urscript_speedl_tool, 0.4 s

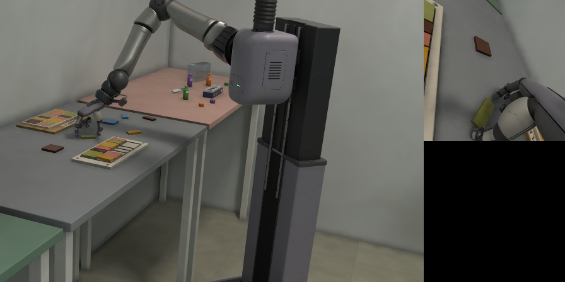R -358 587 1826, 1 100 0, -92 0 -40, 38, tips 12 5 104, 12 75 105, 5 36 62, -8 34 56. Base. Camera 605, 3 30 95, 100 -9 0

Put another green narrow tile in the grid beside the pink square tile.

speedl(in_tool([-0.001, -0.002, 0.006, 0.00, 0.00, 0.00]), a=5)
rq_move(164)
set_thumb([0.000, 0.013, 0.000])
set_index([0.000, -0.017, 0.000])
set_middle([0.000, 0.000, 0.000])
set_ring([0.000, 0.000, 0.000])
set_base([0.000, 0.000, 0.000])
